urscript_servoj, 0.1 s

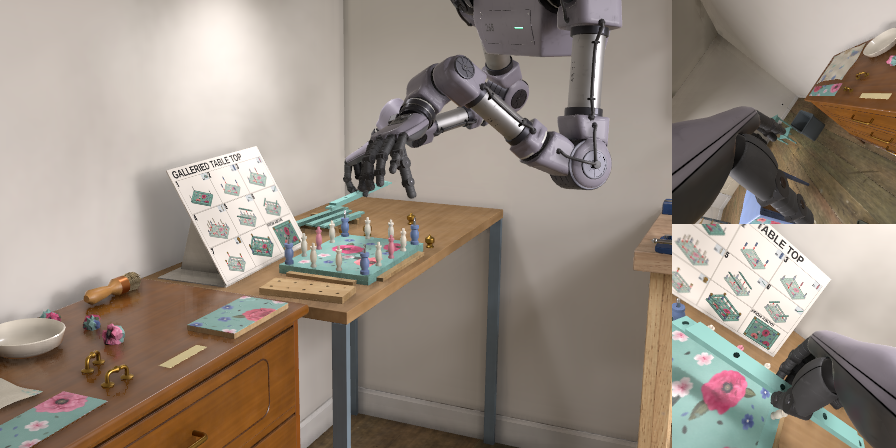R joints -40 25 122 -16 -65 72, 252 -421 164, -1 1 -100, 67 -74 -2, 14, tips 15 32 124, 22 61 126, 5 61 125, -12 41 57, -27 36 54. L joints 0 8 130 155 87 -164, 465 290 316, 12 34 -93, -88 -40 -26, 96, tips 15 12 123, 26 -105 124, 5 -106 125, -16 -106 122, -40 -102 103. Torso joints 667. Base. Camera 1040 1669 604, -32 -92 -23, -94 33 -1
servoj([-0.6975, 0.4318, 2.1266, -0.2713, -1.1332, 1.2536]) # right
rq_move(218) # right
set_thumb([0.015, 0.032, 0.124]) # right
set_index([0.022, 0.061, 0.126]) # right
set_middle([0.005, 0.061, 0.125]) # right
set_ring([-0.012, 0.041, 0.057]) # right
set_little([-0.027, 0.036, 0.054]) # right
servoj([0.0003, 0.1408, 2.2689, 2.7045, 1.5149, -2.8629]) # left
rq_move(0) # left
set_thumb([0.015, 0.012, 0.123]) # left
set_index([0.026, -0.105, 0.124]) # left
set_middle([0.005, -0.106, 0.125]) # left
set_ring([-0.016, -0.106, 0.122]) # left
set_little([-0.040, -0.102, 0.103]) # left
set_torso([0.667])
set_base([0.000, 0.000, 0.0000])

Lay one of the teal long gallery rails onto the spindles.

servoj([-0.6992, 0.4356, 2.1265, -0.2720, -1.1319, 1.2577]) # right
rq_move(255) # right
set_thumb([0.020, 0.063, 0.111]) # right
set_index([0.021, 0.044, 0.119]) # right
set_middle([0.005, 0.048, 0.118]) # right
set_ring([-0.011, 0.041, 0.057]) # right
set_little([-0.027, 0.037, 0.055]) # right
servoj([0.0008, 0.1364, 2.2685, 2.7018, 1.5142, -2.8655]) # left
set_base([-0.007, 0.042, 0.0415])
